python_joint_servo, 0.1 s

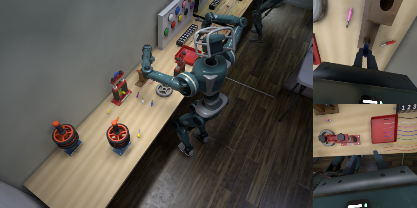R joints 142 64 -99 126 -60 95 39, 328 -225 385, 25 11 -96, 42 -91 1, 50. L joints 85 21 -90 64 87 -86 -31, 577 125 114, 0 -2 -100, 96 27 0, 13. Torso joints 372. Base. Camera -563 1029 1521, 44 -38 -81, -67 -74 -1
right.servo_j([2.470, 1.123, -1.722, 2.190, -1.039, 1.663, 0.679])
right.gripper.move(0.050)
left.servo_j([1.485, 0.363, -1.569, 1.123, 1.519, -1.496, -0.535])
left.gripper.move(0.013)
torso.move(0.372)
base.move(0.000, 0.000, 0.000)

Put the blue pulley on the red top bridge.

right.servo_j([2.473, 1.121, -1.720, 2.186, -1.035, 1.667, 0.678])
left.servo_j([1.557, 0.387, -1.559, 1.237, 1.565, -1.559, -0.446])
left.gripper.move(0.000)
torso.move(0.370)
